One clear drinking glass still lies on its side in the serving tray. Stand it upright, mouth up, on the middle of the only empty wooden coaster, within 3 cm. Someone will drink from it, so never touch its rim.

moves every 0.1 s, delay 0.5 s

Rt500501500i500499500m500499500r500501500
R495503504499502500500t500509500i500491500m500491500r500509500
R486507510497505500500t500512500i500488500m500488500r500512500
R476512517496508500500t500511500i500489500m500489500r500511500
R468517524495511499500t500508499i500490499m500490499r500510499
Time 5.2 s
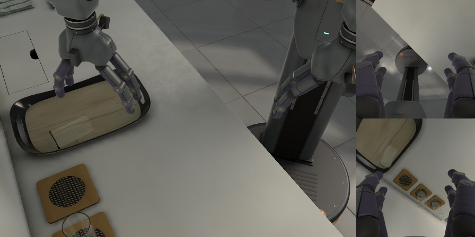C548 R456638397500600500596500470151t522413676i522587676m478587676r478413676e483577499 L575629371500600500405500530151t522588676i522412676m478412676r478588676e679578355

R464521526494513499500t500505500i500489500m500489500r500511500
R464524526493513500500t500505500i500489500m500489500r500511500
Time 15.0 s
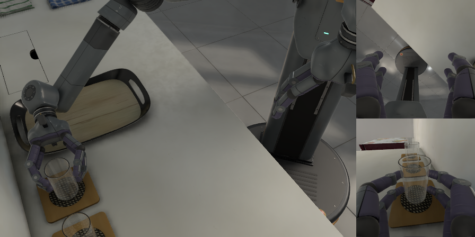C548 R427691372537527411408500462059t522460675i522539675m478539675r478460675e478622488 L575629371500600500405500530151t522588676i522412676m478412676r478588676e679578355

R486473534
R490473526
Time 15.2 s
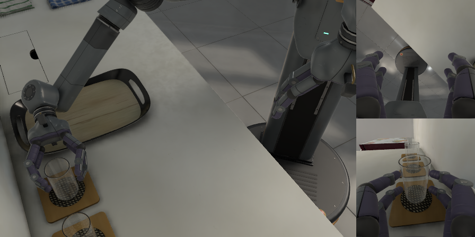C548 R426691373537527411408500462073t522453675i522545676m478546676r478454676e478622488 L575629371500600500405500530151t522588676i522412676m478412676r478588676e679578355

R494478516
R497487507
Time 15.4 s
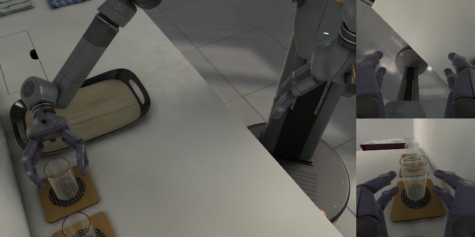C548 R425689377537527411408500462092t522444675i522555676m478555676r478445676e478620490 L575629371500600500405500530151t522588676i522412676m478412676r478588676e679578355

hold
hold
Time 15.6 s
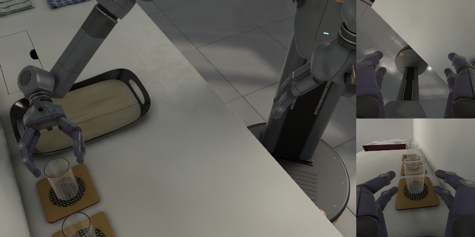C548 R421685384537527411408500462094t522443675i522557676m478556676r478444676e477615493 L575629371500600500405500530151t522588676i522412676m478412676r478588676e679578355

hold
hold
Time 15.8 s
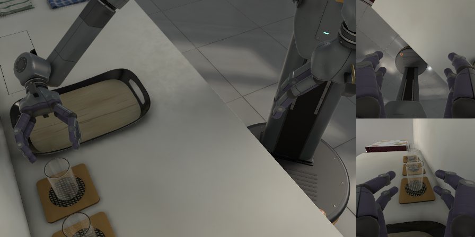C548 R419679391537527411408500462094t522443675i522557676m478556676r478444676e478610495 L575629371500600500405500530151t522588676i522412676m478412676r478588676e679578355

hold
hold
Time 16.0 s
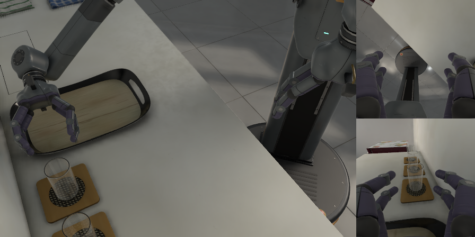C548 R418676393537527411408500462094t522443675i522557676m478556676r478443676e478607496 L575629371500600500405500530151t522588676i522412676m478412676r478588676e679578355

R500500501
hold
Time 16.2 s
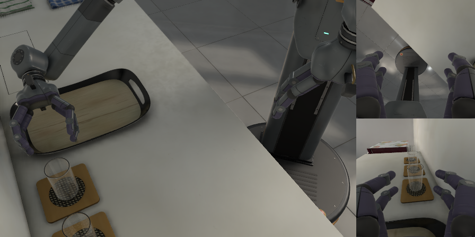C548 R418676392537527411408500462094t522443675i522557676m478556676r478443676e478607496 L575629371500600500405500530151t522588676i522412676m478412676r478588676e679578355

hold
hold
hold
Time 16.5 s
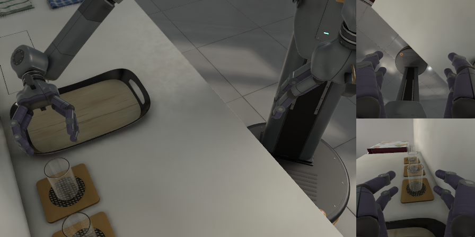C548 R418675392537527411408500462094t522443675i522557676m478556676r478443676e478607496 L575629371500600500405500530151t522588676i522412676m478412676r478588676e679578355

hold
hold
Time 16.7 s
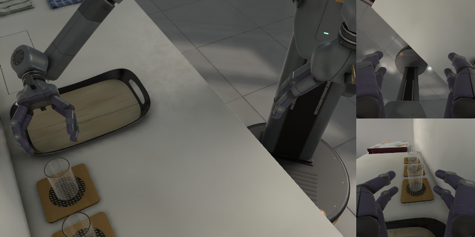C548 R418676393537527411408500462094t522443675i522557676m478556676r478443676e478607496 L575629371500600500405500530151t522588676i522412676m478412676r478588676e679578355

hold
hold
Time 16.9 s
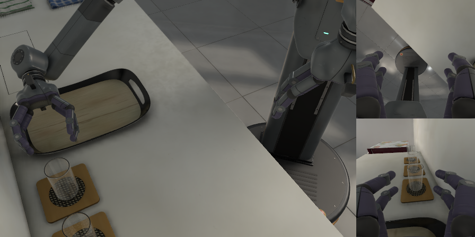C548 R418676393537527411408500462094t522443675i522557676m478556676r478443676e478607496 L575629371500600500405500530151t522588676i522412676m478412676r478588676e679578355

hold
hold
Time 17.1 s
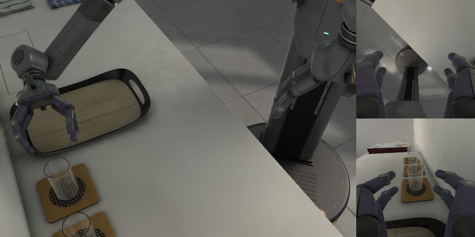C548 R418676393537527411408500462094t522443675i522557676m478556676r478443676e478607496 L575629371500600500405500530151t522588676i522412676m478412676r478588676e679578355

hold
hold
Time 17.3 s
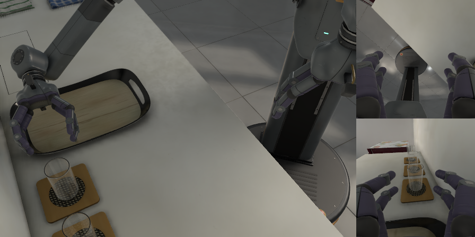C548 R418676393537527411408500462094t522443675i522557676m478556676r478443676e478607496 L575629371500600500405500530151t522588676i522412676m478412676r478588676e679578355

hold
hold
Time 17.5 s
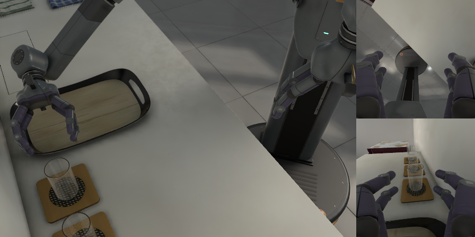C548 R418676393537527411408500462094t522443675i522557676m478556676r478443676e478607496 L575629371500600500405500530151t522588676i522412676m478412676r478588676e679578355

done
